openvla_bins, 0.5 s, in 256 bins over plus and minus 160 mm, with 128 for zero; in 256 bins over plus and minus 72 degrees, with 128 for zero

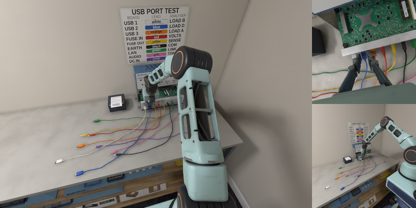R -44 13 954, -8 50 86, 97 -16 18, 23. Base. Camera 1555, 0 -74 -67

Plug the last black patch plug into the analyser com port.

117 130 80 127 116 117 42 128 128 128
